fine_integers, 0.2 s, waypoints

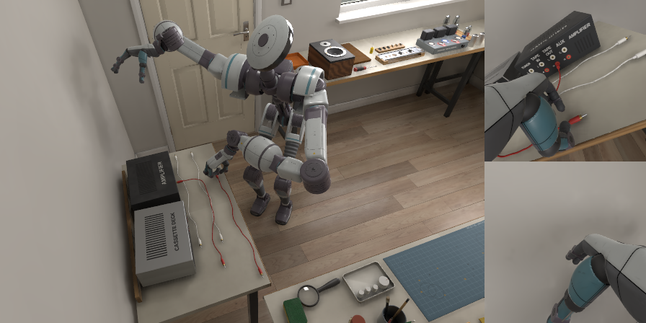R 494 -536 553, 75 -12 -65, 0 -98 19, 119, tips 21 -14 152, 30 130 154, 6 130 155. L 473 -151 29, 1 -1 -100, -77 64 -2, 12, tips 24 -35 133, 26 -81 135, 9 -54 93. Base. Camera 1464 499 1277, -64 -32 -70, -42 91 -4
49363,-53578,55340,27038,1231,12211,11900,2128,-1355,15192,2995,12957,15361,573,13025,15452,47260,-15142,2865,-13305,28404,-288,1190,2393,-3547,13312,2582,-8118,13500,890,-5437,9265,0,0,0

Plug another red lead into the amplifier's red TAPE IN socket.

49342,-53561,55342,27037,1238,12222,11900,2124,-1353,15192,2996,12954,15362,572,13023,15453,46727,-15572,1171,-13393,28364,-296,1192,2340,-3482,13269,2579,-8100,13491,890,-5453,9217,10,-16,-3
